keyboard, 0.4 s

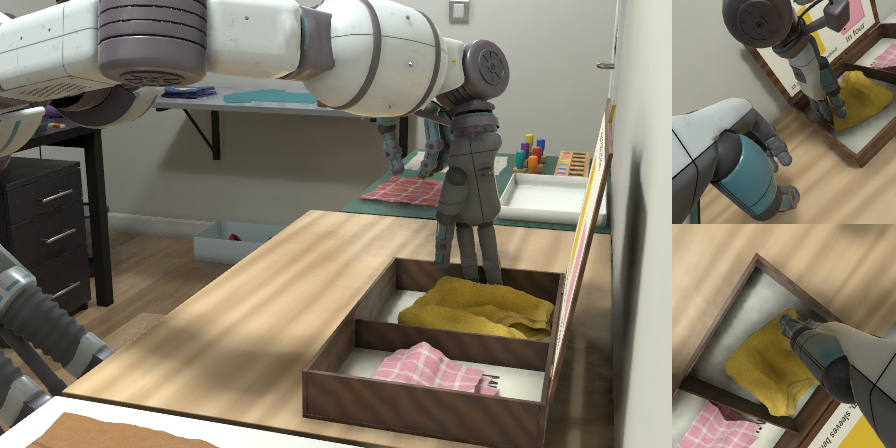R 169 329 1017, -13 55 -82, 33 81 49, 35, tips 73 128 91, 38 178 119, 6 189 126. L 121 263 1286, 0 100 0, -85 0 53, 28, tips 22 -34 153, 30 -82 154, 5 -82 154. Base. Camera 438, 0 27 96, 100 0 0

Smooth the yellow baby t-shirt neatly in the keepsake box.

R> d3 r2 s12 k1 L> x1
